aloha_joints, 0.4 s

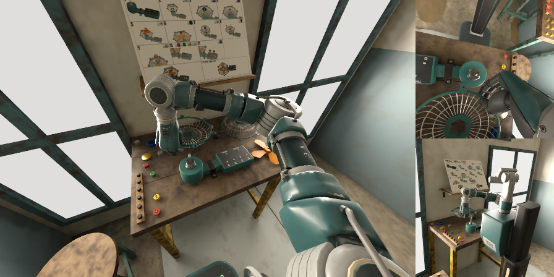R joints 89 31 -78 99 96 -101 -82, 464 -63 134, 50 -25 -83, -72 42 -56, 0, tips 15 39 124, 24 54 125, 6 53 124, -10 41 57, -21 40 52. Torso joints 562. Base. Head -21 43. Camera 71 -32 498, 71 -26 -66, -36 -93 -2
[1.560, 0.543, -1.361, 1.723, 1.681, -1.758, -1.434, 0.00, 0.015, 0.039, 0.124, 0.024, 0.054, 0.125, 0.006, 0.053, 0.124, -0.010, 0.041, 0.057, -0.021, 0.040, 0.052, 0.562, 0.000, 0.000, 0.000, -0.364, 0.759]

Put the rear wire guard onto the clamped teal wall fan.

[1.771, 0.562, -1.413, 1.947, 1.911, -1.746, -1.213, 0.00, 0.023, 0.085, 0.092, 0.018, 0.029, 0.111, 0.004, 0.032, 0.110, -0.011, 0.042, 0.057, -0.021, 0.041, 0.051, 0.562, 0.000, 0.000, 0.000, -0.364, 0.759]
